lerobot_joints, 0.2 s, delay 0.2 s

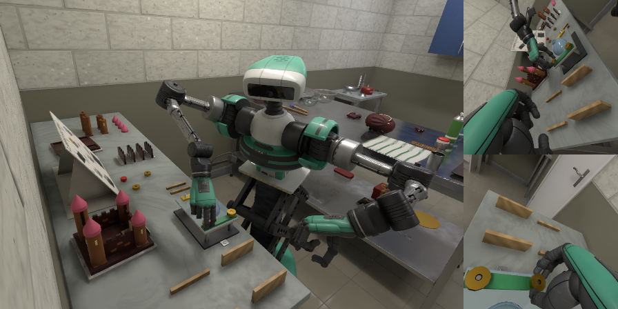R joints 126 27 -116 106 90 -39 32, 491 47 92, -1 -1 -100, 64 77 -1, 22, tips 16 29 124, 24 66 125, 6 67 125, -10 41 56, -22 41 51. L joints 101 82 -78 88 133 -74 -88, 518 367 187, 39 -13 -91, -4 99 -16, 16, tips 17 -26 107, 17 -69 108, 6 -44 74, -10 -40 66, -21 -39 60. Torso joints 207. Base. Camera 988 482 658, -72 -53 -45, -61 79 7
{"right_j1.pos": 126.0, "right_j2.pos": 27.0, "right_j3.pos": -115.7, "right_j4.pos": 106.4, "right_j5.pos": 90.2, "right_j6.pos": -38.9, "right_j7.pos": 32.4, "right_grip.pos": 23, "right_thumb_x.pos": 15.9, "right_thumb_y.pos": 29.2, "right_thumb_z.pos": 123.8, "right_index_x.pos": 23.9, "right_index_y.pos": 65.7, "right_index_z.pos": 125.2, "right_middle_x.pos": 5.7, "right_middle_y.pos": 67.2, "right_middle_z.pos": 125.3, "right_ring_x.pos": -9.7, "right_ring_y.pos": 41.4, "right_ring_z.pos": 56.4, "right_little_x.pos": -21.8, "right_little_y.pos": 41.0, "right_little_z.pos": 51.0, "left_j1.pos": 100.9, "left_j2.pos": 81.5, "left_j3.pos": -78.1, "left_j4.pos": 88.4, "left_j5.pos": 132.5, "left_j6.pos": -74.4, "left_j7.pos": -87.5, "left_grip.pos": 16, "left_thumb_x.pos": 17.0, "left_thumb_y.pos": -25.6, "left_thumb_z.pos": 106.6, "left_index_x.pos": 17.0, "left_index_y.pos": -68.7, "left_index_z.pos": 108.0, "left_middle_x.pos": 6.4, "left_middle_y.pos": -43.7, "left_middle_z.pos": 74.3, "left_ring_x.pos": -10.0, "left_ring_y.pos": -39.9, "left_ring_z.pos": 65.8, "left_little_x.pos": -21.1, "left_little_y.pos": -38.8, "left_little_z.pos": 59.7, "t1.pos": 206.7, "forward.pos": 0.0, "left.pos": 0.0, "turn_left.pos": 0.0}

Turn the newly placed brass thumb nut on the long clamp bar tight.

{"right_j1.pos": 125.7, "right_j2.pos": 18.2, "right_j3.pos": -112.1, "right_j4.pos": 108.4, "right_j5.pos": 70.8, "right_j6.pos": -65.5, "right_j7.pos": 89.5, "right_grip.pos": 7, "right_thumb_x.pos": 14.9, "right_thumb_y.pos": 44.3, "right_thumb_z.pos": 119.8, "right_index_x.pos": 22.3, "right_index_y.pos": 58.0, "right_index_z.pos": 123.2, "right_middle_x.pos": 6.1, "right_middle_y.pos": 60.1, "right_middle_z.pos": 122.4, "right_ring_x.pos": -10.7, "right_ring_y.pos": 43.5, "right_ring_z.pos": 55.3, "right_little_x.pos": -21.9, "right_little_y.pos": 42.1, "right_little_z.pos": 50.9, "left_j1.pos": 101.1, "left_j2.pos": 81.5, "left_j3.pos": -78.0, "left_j4.pos": 88.5, "left_j5.pos": 132.5, "left_j6.pos": -74.4, "left_j7.pos": -87.4, "left_grip.pos": 16, "left_thumb_x.pos": 16.9, "left_thumb_y.pos": -24.8, "left_thumb_z.pos": 106.7, "left_index_x.pos": 16.7, "left_index_y.pos": -68.7, "left_index_z.pos": 107.9, "left_middle_x.pos": 6.4, "left_middle_y.pos": -43.8, "left_middle_z.pos": 74.4, "left_ring_x.pos": -10.1, "left_ring_y.pos": -39.6, "left_ring_z.pos": 65.5, "left_little_x.pos": -21.4, "left_little_y.pos": -39.2, "left_little_z.pos": 59.1, "t1.pos": 206.1, "forward.pos": 0.0, "left.pos": -0.2, "turn_left.pos": 0.0}
